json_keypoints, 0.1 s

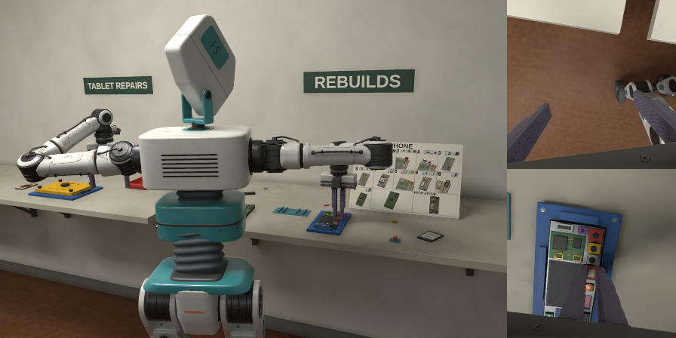R 333 -461 31, 0 0 -100, -30 -95 0, 14. L 269 410 179, 0 0 -100, 0 -100 0, 128. Base. Camera -1264 -326 616, 96 11 -24, 11 -99 -4
{"right": {"points": [333.4, -460.8, 150.9, 338.3, -444.4, 30.9, 327.9, -477.0, 30.9]}, "left": {"points": [268.7, 409.7, 299.1, 268.7, 335.6, 179.2, 268.7, 483.6, 179.1]}, "base": [0.0, 0.0, 0.000]}

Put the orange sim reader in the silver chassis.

{"right": {"points": [333.4, -460.8, 150.9, 340.6, -437.4, 30.9, 325.6, -484.3, 30.9]}, "left": {"points": [268.8, 409.7, 299.3, 268.8, 335.6, 179.3, 268.8, 483.6, 179.3]}}
